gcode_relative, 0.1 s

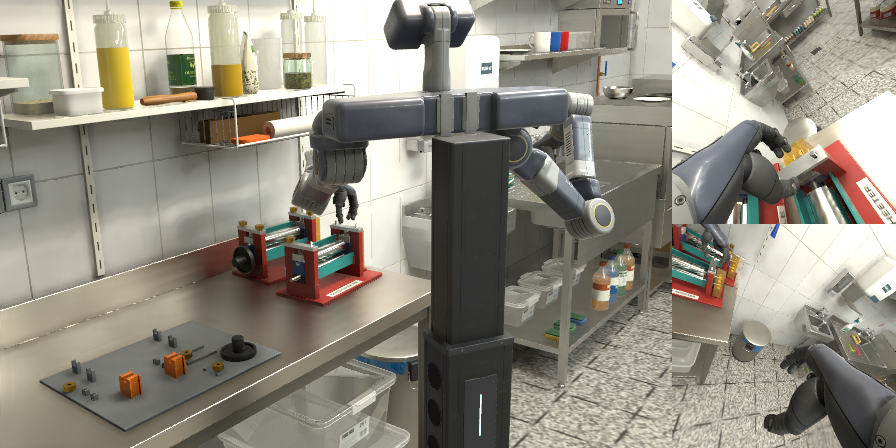R 282 -463 361, 0 0 -100, 100 1 0, 70, tips 15 4 124, 24 89 126, 6 89 125, -10 41 65, -22 39 59. L 682 -29 204, 1 1 -100, -56 83 0, 37, tips 15 -21 125, 24 -73 126, 7 -72 126, -10 -40 64, -21 -39 58. Base. Camera -1357 740 768, 91 -33 -26, -35 -94 -3

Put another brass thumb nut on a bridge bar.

T1 G91 G1 X0.0 Y0.0 Z0.0 A0.0 B0.0 C0.0 S70.3
T2 G91 G1 X-12.7 Y17.5 Z5.4 A0.1 B-0.1 C-0.2 S36.8
